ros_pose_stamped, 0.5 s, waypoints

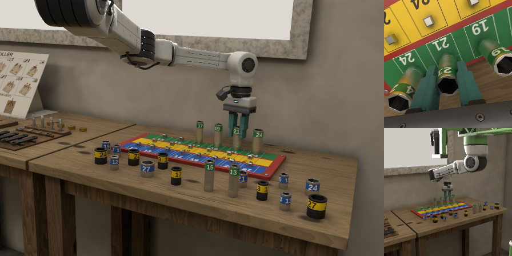R 897 -166 56, 0 0 -100, 22 97 0, 28. Base. Camera -248 -522 356, 88 40 -24, 42 -91 4
pose: {position: {x: 0.8966, y: -0.1663, z: 0.0556}, orientation: {x: -0.113, y: -0.994, z: 0.000, w: 0.001}}
gripper: {position: 0.0282}
base: {forward: 0.0000, left: 0.0000, turn_left: 0.000}

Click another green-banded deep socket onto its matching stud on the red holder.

pose: {position: {x: 0.8968, y: -0.1665, z: 0.0552}, orientation: {x: -0.113, y: -0.994, z: 0.000, w: 0.001}}
gripper: {position: 0.0432}
base: {forward: -0.0001, left: 0.0000, turn_left: 0.000}
